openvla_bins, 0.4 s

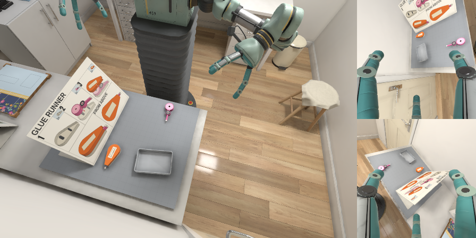R -368 -391 667, 23 95 21, -96 25 -11, 142, tips 0 -82 147, 71 41 147, -71 41 147. L 145 -141 593, -70 61 36, -19 -65 73, 142, tips 0 82 147, 71 -41 147, -71 -41 147. Base. Camera 859, 3 -48 -87

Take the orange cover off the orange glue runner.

129 128 128 128 128 128 255 128 128 128 128 128 128 128 128 128 129 128 128 128 128 128 255 128 128 128 128 128 128 128 128 128 143 163 173
